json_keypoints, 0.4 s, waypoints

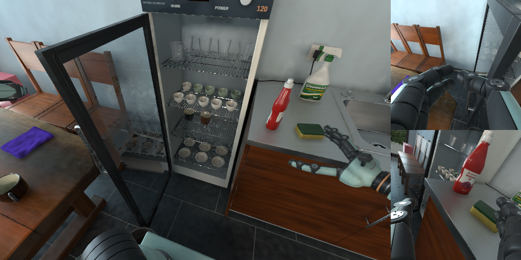R 571 -230 442, 65 72 -23, 75 -57 34, 152, tips 0 -92 177, 15 90 178, -15 90 178. L 252 582 685, 83 28 -49, 33 -94 1, 5, tips 0 14 177, 15 -13 178, -15 -13 178. Camera 48 28 898, 70 25 -67, 33 -94 0
{"right": {"points": [492.1, -316.1, 469.7, 506.4, -180.6, 412.6, 635.0, -278.8, 471.8], "thumb": [0.0, -91.8, 176.7], "index": [15.2, 90.1, 178.2], "middle": [-15.2, 90.1, 178.2]}, "left": {"points": [152.5, 547.9, 743.3, 255.7, 570.2, 685.0, 247.6, 593.4, 684.8], "thumb": [0.0, 14.0, 176.6], "index": [15.2, -12.9, 178.0], "middle": [-15.2, -13.2, 178.0]}}

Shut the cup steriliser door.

{"right": {"points": [492.4, -316.2, 469.4, 506.7, -180.7, 412.3, 635.4, -278.9, 471.4]}, "left": {"points": [230.2, 580.0, 693.6, 328.4, 593.3, 624.8, 321.9, 617.5, 624.8], "thumb": [0.0, 15.0, 177.4], "index": [15.2, -13.2, 178.1], "middle": [-15.2, -13.5, 178.1]}}
